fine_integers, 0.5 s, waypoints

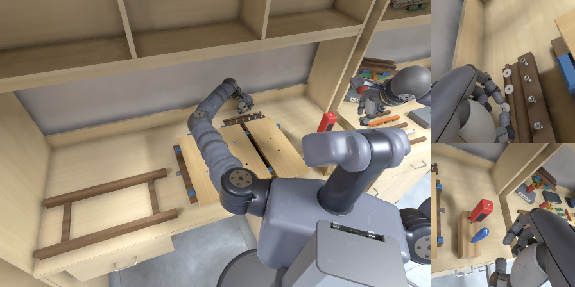R 360 -82 1135, 0 0 -100, 100 0 0, 10, tips 18 29 106, 18 65 108, 6 43 74, -10 40 66, -22 39 59. L 708 319 797, 0 1 -100, -78 62 1, 4, tips 18 -33 107, 18 -60 108, 7 -44 65, -10 -42 58, -21 -41 53. Base. Camera -314 183 1624, 66 19 -72, 28 -96 1
36007,-8160,113527,-22200,-22213,-70,1019,1753,2908,10629,1770,6525,10784,616,4330,7420,-985,3991,6605,-2169,3907,5943,70752,31853,79669,13625,-28299,-97,448,1751,-3258,10654,1812,-5990,10757,676,-4421,6461,-993,-4168,5791,-2148,-4054,5252,0,0,0

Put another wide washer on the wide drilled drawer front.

35994,-8162,113528,-22201,-22213,-72,999,1748,2924,10633,1767,6528,10778,611,4332,7432,-988,3983,6602,-2118,3899,5896,61825,29885,84752,11724,-29158,-103,0,1799,-3589,10461,1848,-5599,10615,676,-4464,6449,-1047,-4212,5751,-2104,-4006,5289,-3,0,3
